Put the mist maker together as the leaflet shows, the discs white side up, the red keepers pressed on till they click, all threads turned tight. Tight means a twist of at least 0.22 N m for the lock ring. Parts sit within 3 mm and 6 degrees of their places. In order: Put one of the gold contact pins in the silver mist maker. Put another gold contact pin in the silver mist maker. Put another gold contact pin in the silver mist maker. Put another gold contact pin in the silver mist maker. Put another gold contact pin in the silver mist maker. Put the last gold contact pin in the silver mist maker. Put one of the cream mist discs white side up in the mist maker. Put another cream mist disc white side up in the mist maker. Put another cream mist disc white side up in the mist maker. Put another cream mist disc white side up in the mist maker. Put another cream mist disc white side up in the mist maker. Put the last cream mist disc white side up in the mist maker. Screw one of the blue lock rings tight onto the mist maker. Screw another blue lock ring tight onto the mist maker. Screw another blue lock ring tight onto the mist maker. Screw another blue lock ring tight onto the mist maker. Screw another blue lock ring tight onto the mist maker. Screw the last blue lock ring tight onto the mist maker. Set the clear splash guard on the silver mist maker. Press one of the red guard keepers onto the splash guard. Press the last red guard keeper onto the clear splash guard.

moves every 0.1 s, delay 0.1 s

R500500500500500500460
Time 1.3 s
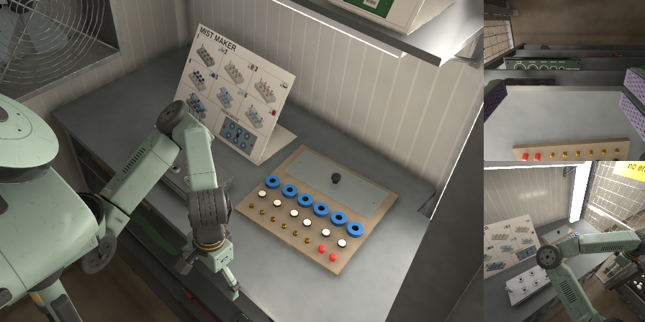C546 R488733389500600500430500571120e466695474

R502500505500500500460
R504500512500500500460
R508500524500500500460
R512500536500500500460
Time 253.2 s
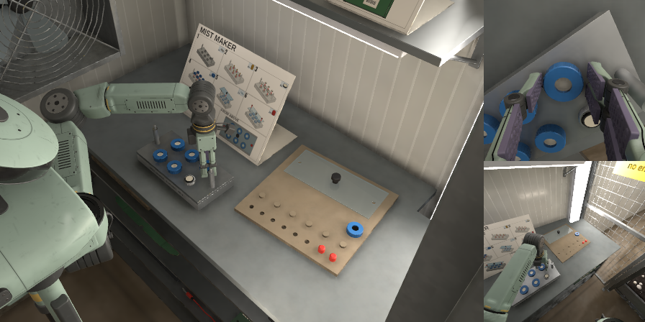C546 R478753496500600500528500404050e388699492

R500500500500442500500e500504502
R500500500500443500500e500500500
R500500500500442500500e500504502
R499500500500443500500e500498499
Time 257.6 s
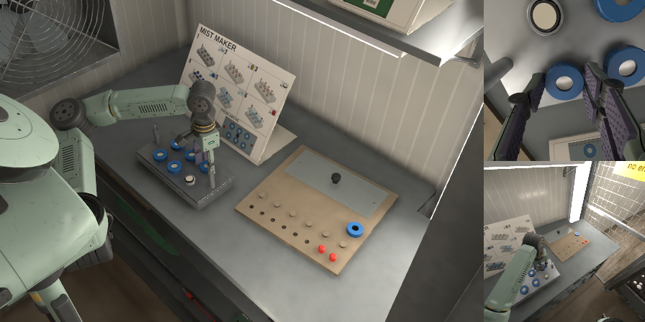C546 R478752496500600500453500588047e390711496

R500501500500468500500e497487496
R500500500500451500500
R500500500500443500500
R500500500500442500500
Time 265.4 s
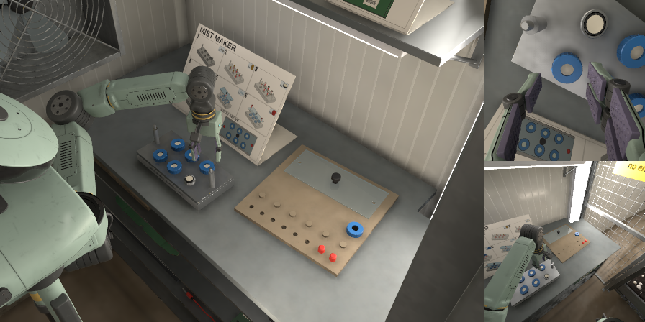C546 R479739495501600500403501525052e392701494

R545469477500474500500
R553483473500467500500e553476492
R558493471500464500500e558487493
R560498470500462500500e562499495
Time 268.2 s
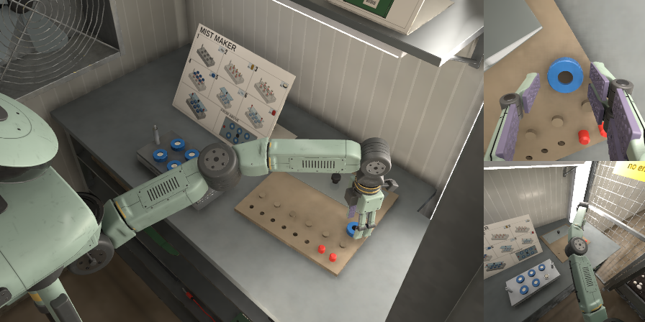C546 R580757445500600500529500404056e491707449

R500507500
R500505500
R500504500
R500502500
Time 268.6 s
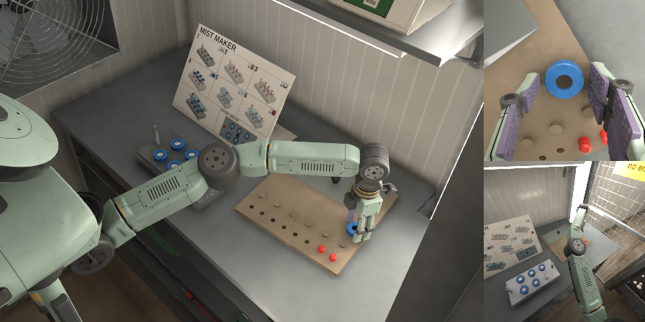C546 R580760444500600500529500404056e490708450

hold
hold
R500500500500500500482
hold
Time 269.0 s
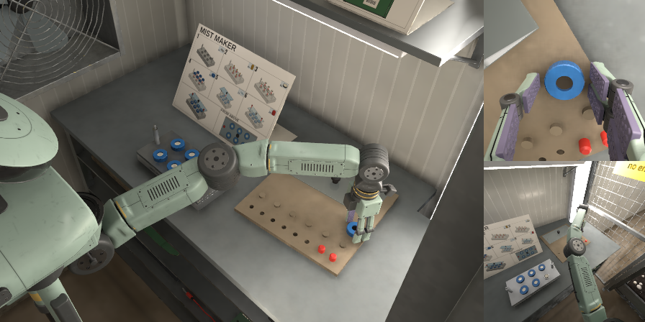C546 R580760444500600500529500404056e490709450

hold
hold
hold
hold
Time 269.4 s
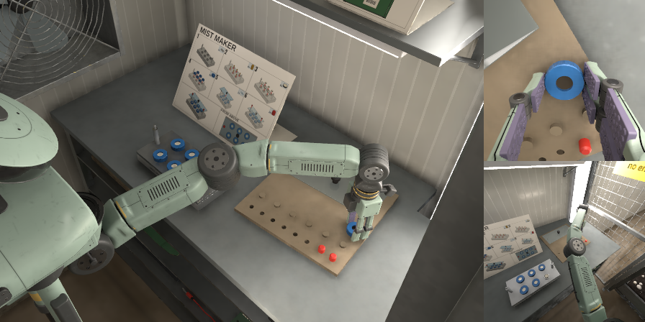C546 R580760444500600500529500404043e490709450

R500500500500500500494
hold
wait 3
R500491500
R498481501
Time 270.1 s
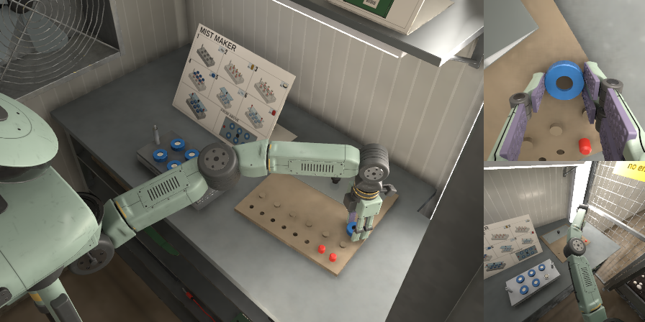C546 R580760444500600500529500404043e490709450

R493468502
R487460505500499500500
R476457509500494500500
R465459512500488500500
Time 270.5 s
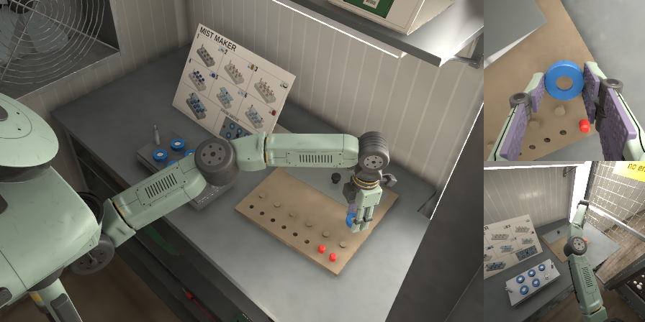C546 R577749445500600501530500405043e488703451

R453465517499478500500
R445471519499470501500e452476543
R439478521499464501500e449487546
R436483522499462501500e446493544
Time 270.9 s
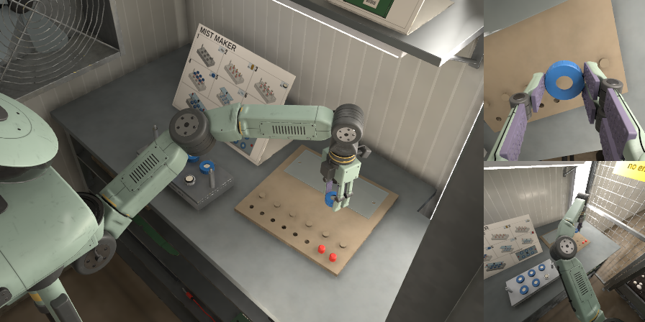C546 R560734451501600501554500416043e472691466

R437488523499462501500e445499541
R435491524499461501500e443499535
R434494524499461501500e442504532
R436497523499462501500e440501524
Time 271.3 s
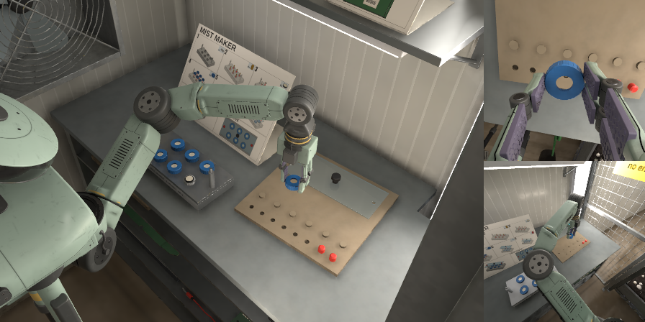C546 R534728460501600501590499456043e448689482

R436499523499462501500e436495517
R434500523499462502500e435500514
R434500523499461501500e436507512
R436501523499462501500e436505504
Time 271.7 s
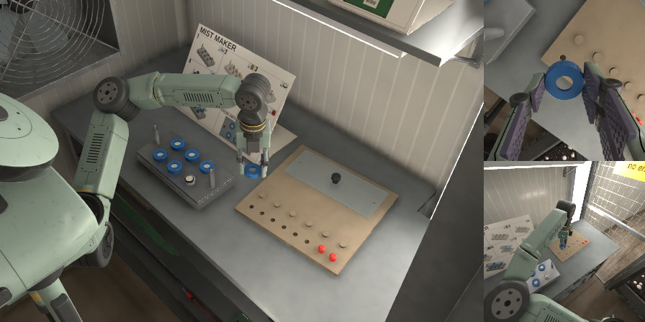C546 R507727469501600501600499508043e422689490

R436501523499462501500e432499495
R435504523499463501500e431499489
R442515521500468501500e437505488
R452527517500475501500e448512490
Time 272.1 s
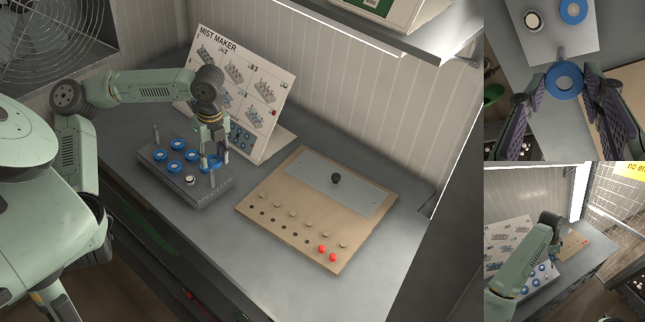C546 R481728478501600500582499557043e394690489

R466539512499484501500
R480542507499492500500
R491537504
R497526501
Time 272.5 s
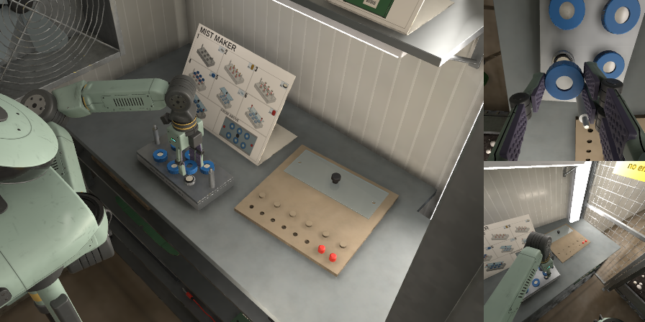C546 R466742483500600500566500575042e377697487

R500513500
hold
hold
hold
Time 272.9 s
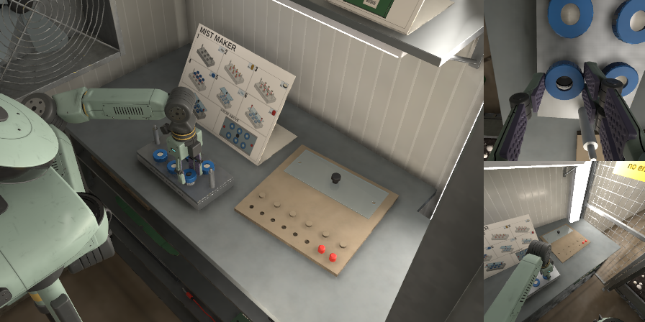C546 R466749484500600500565500576043e376699487

R500500500
R500502500
R500504500
R500505500
R500506500
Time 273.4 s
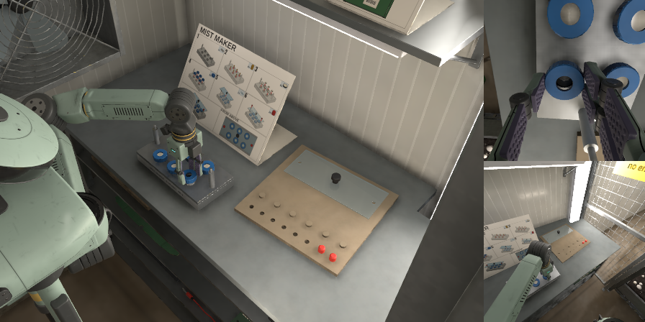C546 R466750484500600500565500576043e376700488

R500506500
hold
R500501500
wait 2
R500501500500508500500
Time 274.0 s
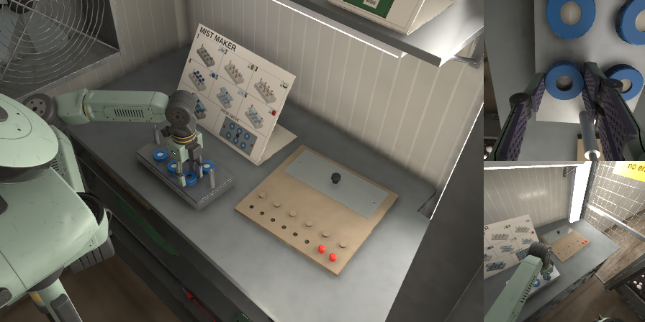C546 R466751484500600500565500576043e376700488

R500501500500518500500
R500501500500534500500
R500501500501548500500
R500501500501556500500e503514506
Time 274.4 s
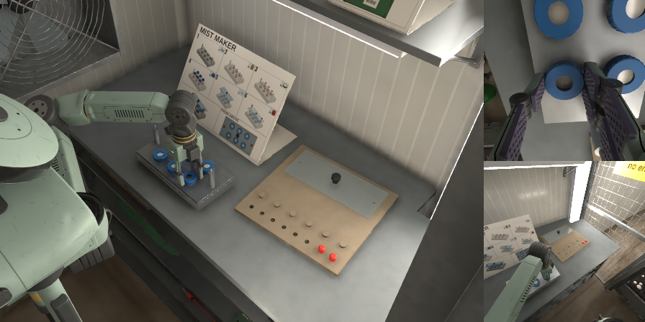C546 R466751484500600500582500558042e376703489

R500501500500558500500e503511505
R500501500500558500500e500502501
R500501500500558500500e502505502
R500501500500558500500e500499499
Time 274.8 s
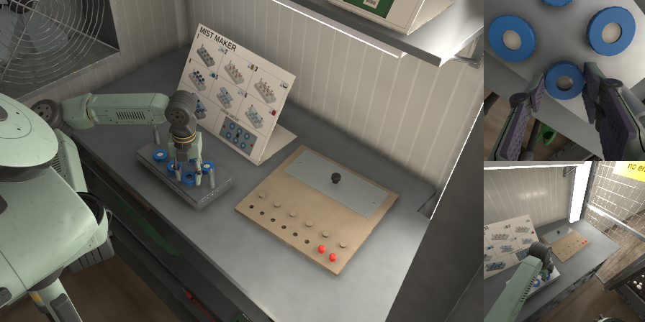C546 R466752484500600500598500482042e377708491

R501501500500557500500e500500500
R501501500500558500500e499497499
R501501500500558500500e501502501
R501501500500557500500e500499500
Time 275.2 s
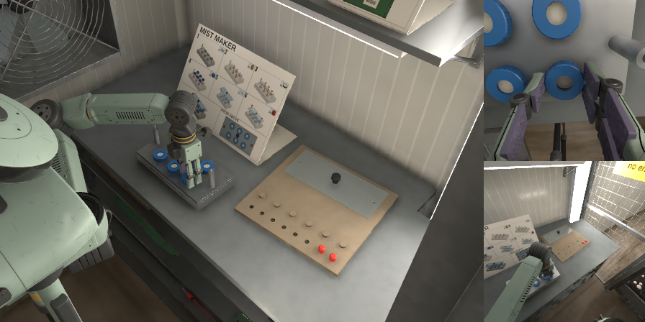C546 R465752484500600500554500416042e377708491

R501501500500557500500e501502501
R501501500500557500500e500500500
R501501500500558500500e500497499
R501501500500558500500e500499500
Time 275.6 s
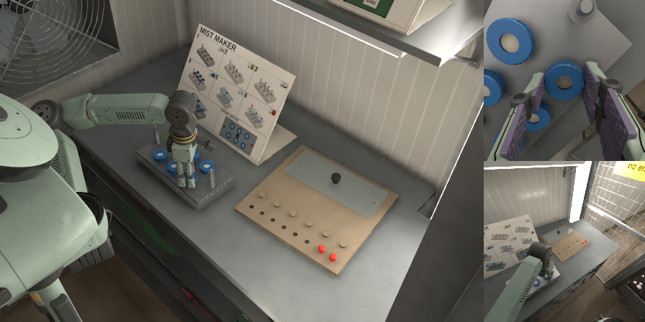C546 R465752484500600500477500403042e377708491

R501501500500558500500e500499500
R501501499500557500500e501502501
R501501499500557500500e500500500
R501500499500559500500e501502501
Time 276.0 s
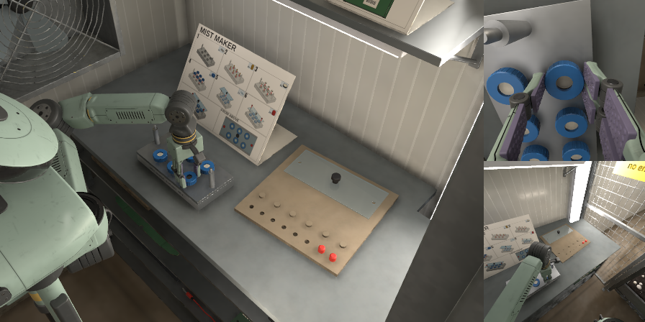C546 R466752484500600500414500449042e377708491

R500500499500558500500e499497499
R500500499500557500500e500502501
R500500499500558500500e500498499
R500500499500557500500e501503501
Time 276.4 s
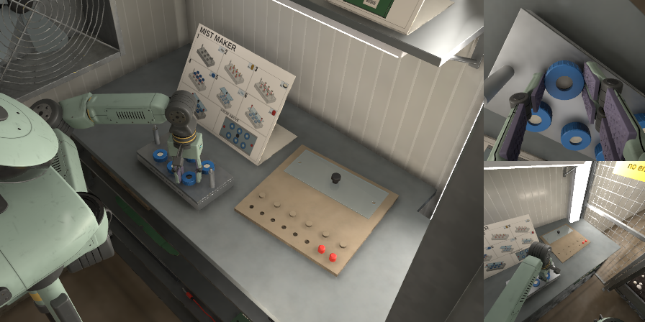C546 R466752484500600500404500529042e377708491

R500500499500557500500e499498499
R500500500500547500500e500500500
R500500500500533500510
R500501500500512500507
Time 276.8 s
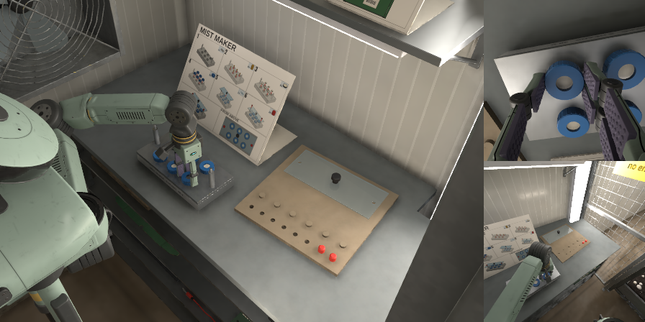C546 R466752484500600500449500586042e377708491

R500501500500490500500
R500501500500467500500
R500500500500451500500e495476490
R500500500500443500500
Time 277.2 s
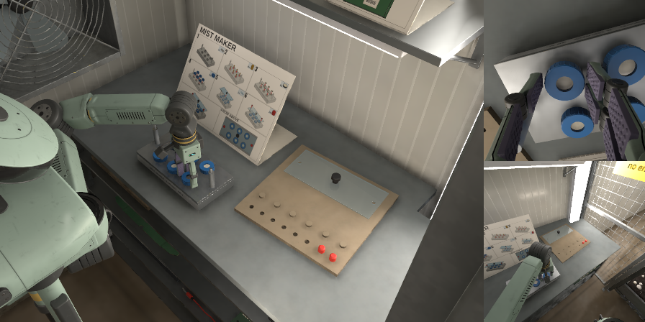C546 R466752484500600500444500583050e377707491

R500499500500443500500e496481491
R500500500500443500500e499492496
R500500500500443500500e500502501
R500500500500442500500e499501500
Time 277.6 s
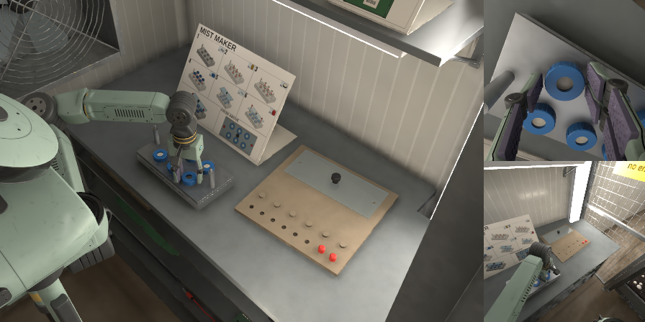C546 R466752484500600500401500516050e376699487

R500500500500442499500e499502500
R500500500500443500500e499497498
R500500500500443500500e500498499
R500500500500443500500e500501501
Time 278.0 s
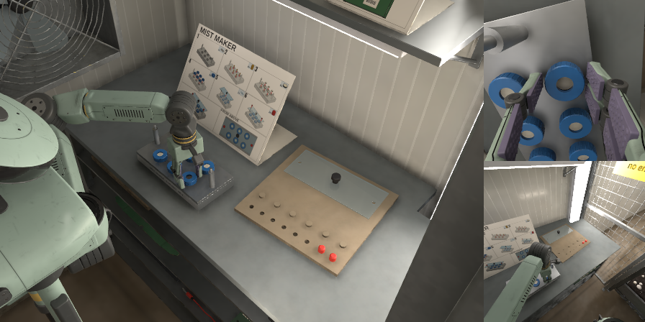C546 R466752484500600500421500439050e376699487

R500500500500442500500e499500500
R500500500500442500500e500502501
R500500500500442500500e500501500
R500500500501443500500e500502501
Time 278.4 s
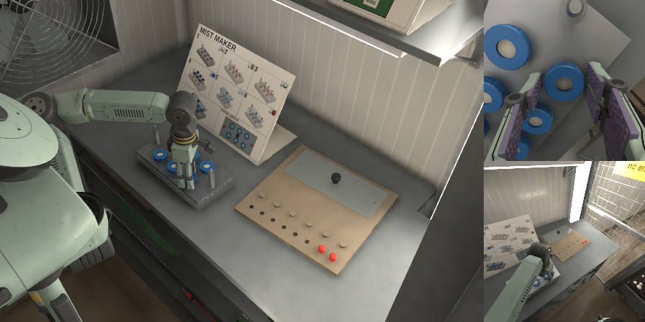C546 R466752484500600500490500401050e376699487

R500500500500443500500e500502501
R500500500500442500500e500499500
R500500500500442500500e500498499
R500500500500442500500e500496498
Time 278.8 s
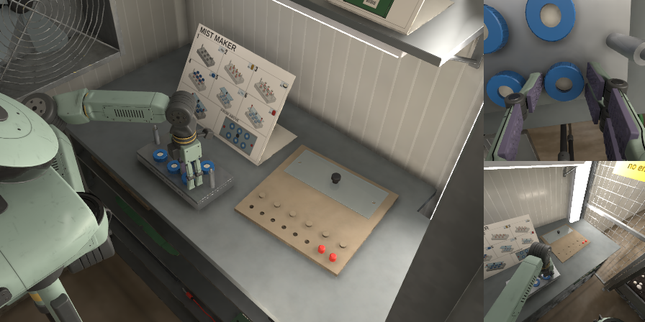C546 R466752484500600500565500424050e376699488

R500500500500443500500e500502501
R500500500500442500500e500500500
R500500500500442500500e500502501
R500500500500443500500e500502501
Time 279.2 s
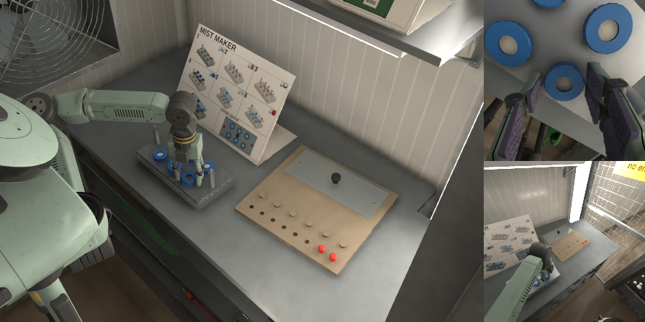C546 R466752484500600500600500495050e376699487

R500500500500443500500e500500500
R500500500500453500500
R500500500500466500500
R500500500500482500500
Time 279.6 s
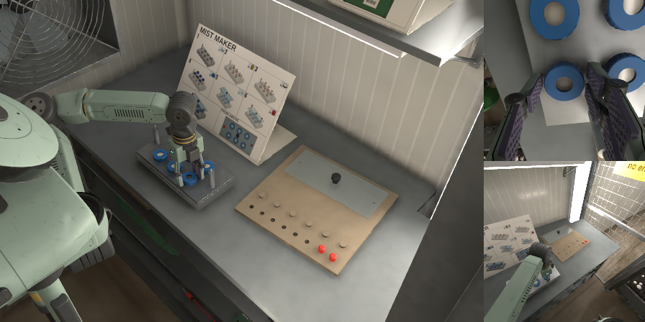C546 R466752484500600500576500566050e376698487

R500500500500493500500
R500500500
hold
R500500500500502500488
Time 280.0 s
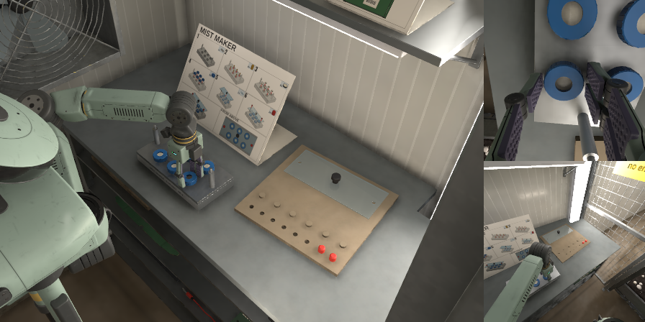C546 R466752484500600500563500577050e375695485

R500500500500512500500
R500500500500524500500e501515508
R500500500500539500500
R500500500500551500500
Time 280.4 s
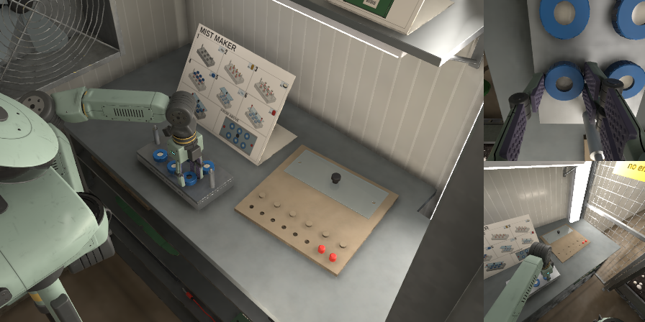C546 R466752484500600500575500566043e375698487

R500500500500555500500
R500500500500557500494
R500500500500557500500e503510504
R500500500500557500500e500498499
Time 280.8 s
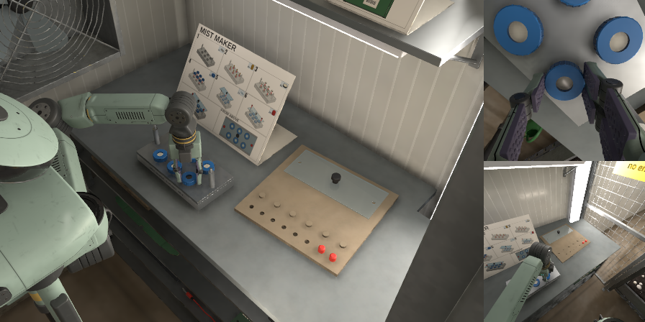C546 R466752484500600500600500498042e377708491

R501500500500557500500e500497499
R501500500500557500500e501499500
R501500500500558500500e501502501
R501500500500556500500e501500500
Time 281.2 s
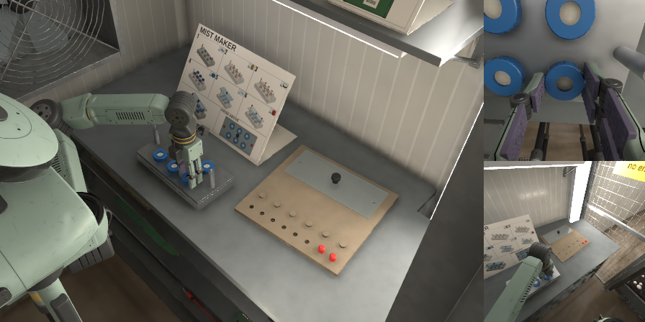C546 R465752484500600500568500427042e377708491

R501500500500556500500e501502501
R501500500500557500500e501499500
R501500500500558500500e501501501
R501500500500557500500e500499500
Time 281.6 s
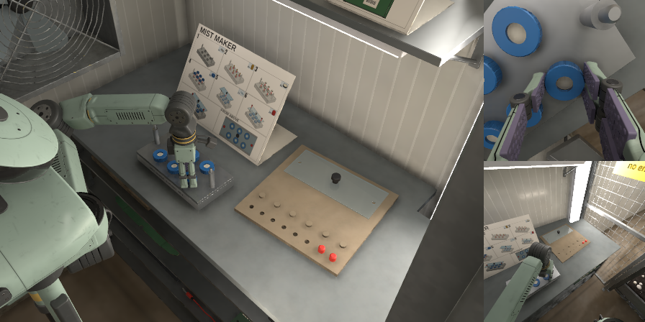C546 R465752484500600500495500400042e377708491

R501500500500557500500e501501501
R501500499500556500500e500496499
R500500499500557500500e502502501
R500499499500556500500e500498499
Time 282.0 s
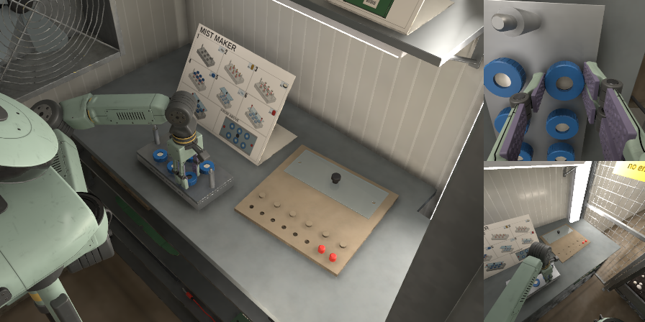C546 R466752484500600500425500434042e377708491

R500499499500556500500e501503501
R500499499500557500500e500497499
R500499499500557500500e502504502
R500499499500557500500e499497499
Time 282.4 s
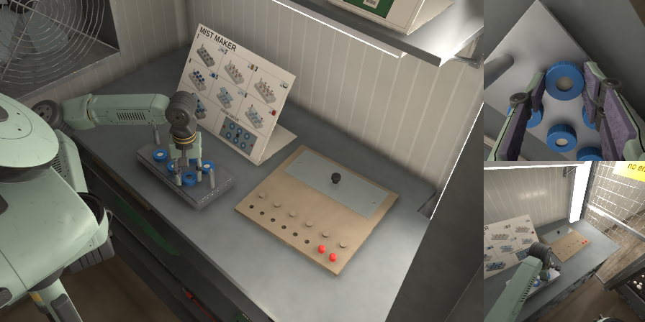C546 R466752484500600500400500507042e377708491

R500499500500556500500e500500500
R500499500500555500500e499495498
R500499500500546500500
R500499500500533500510e501505502
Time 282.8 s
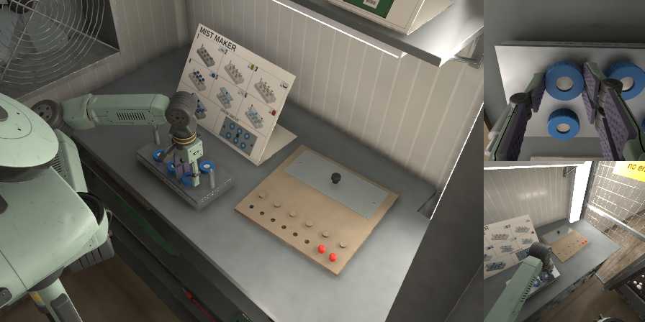C546 R466752484500600500435500576042e377708491

R500500500500512500508
R500500500500490500500
R500501500500467500500
R500500500500451500500
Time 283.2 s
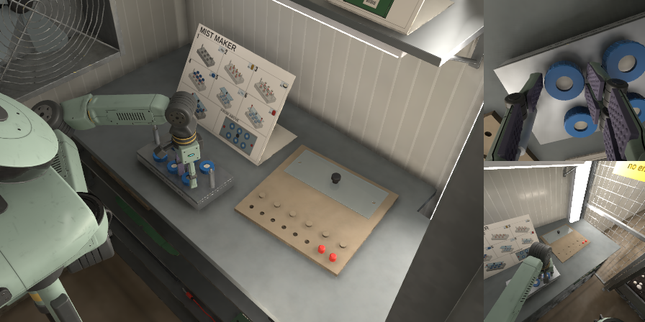C546 R466752484500600500453500588050e377708491

R500500500500444500500e495473488
R500500500500443500500e497482492
R500500500500442500500e498489495
R500500500500443499500e499498498
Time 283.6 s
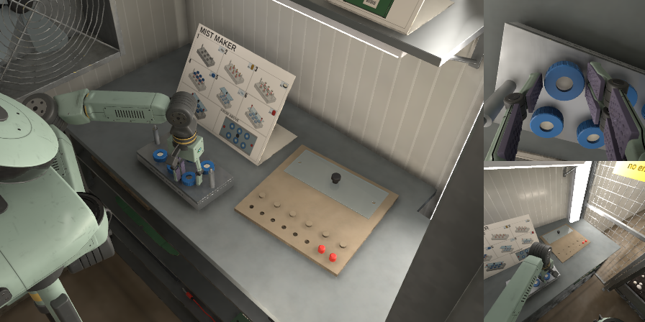C546 R466752484500600501406499533050e376700488

R500500500500442499500e498497498
R500500500500443500500e500502501
R500500500500442500500e500500500
R500500500500443500500e500502501
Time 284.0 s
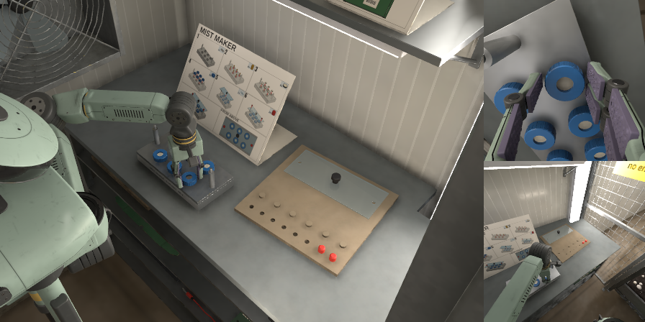C546 R466752484500600500411500455050e376699487

R500499500500443500500e500502501
R500500500500442500500e500500500
R500501500500442500500e500503501
R500500500500442500500e500497499
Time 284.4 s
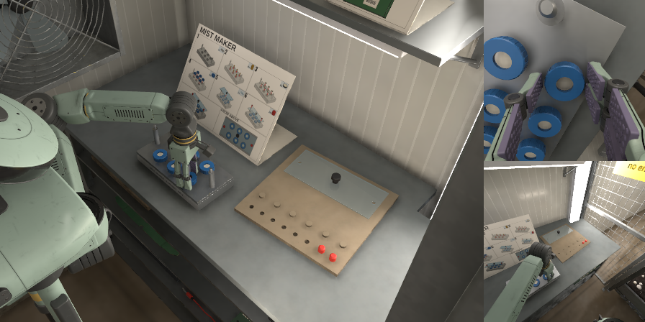C546 R466752484500600500471500404050e376699487

R500500500500443500500e499500500
R500500500500443500500e499498499
R500500500500443500500e499501500
R500499500500443500500e500502501
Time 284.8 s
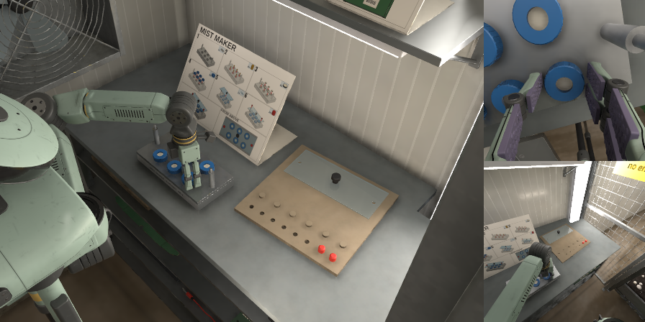C546 R466753484500600500550500414050e376699487

R500500500501442500500e499500500
R500500500501442500500e500502501
R500500500500443500500e499496498
R500500500500443500500e500500500
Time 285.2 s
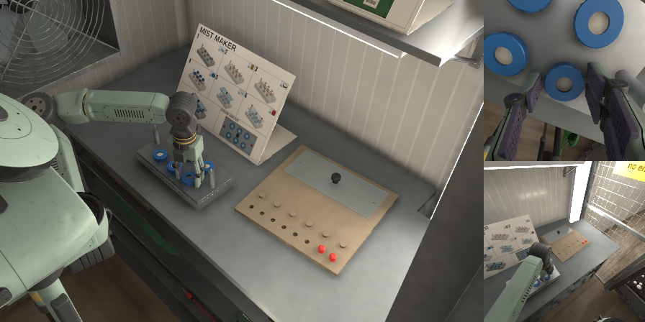C546 R466752484500600501598500478050e376699487

R500500500500443500500e500498499
R500500500500445500500e500502501
R500500500500453500500
R500500500500464500500e499492496
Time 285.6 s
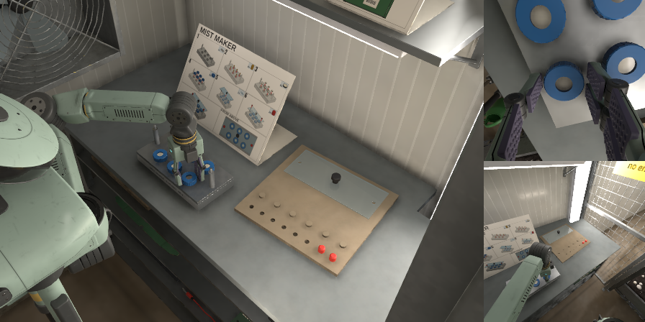C546 R466752484500600500584500554050e376699487

R500500500500481500500
hold
hold
hold
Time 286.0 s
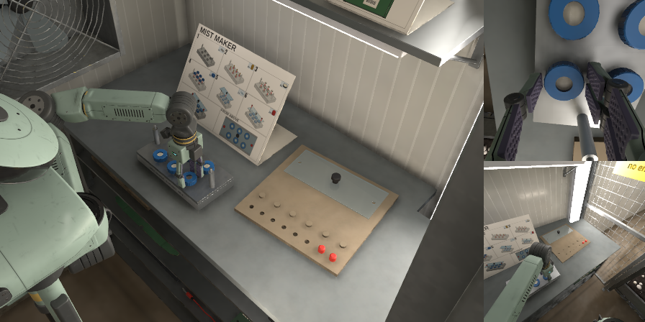C546 R466752484500600500562500579050e376696486

R500500500500512500488
R500500500500525500500
R500500500500540500500
R500500500500550500500
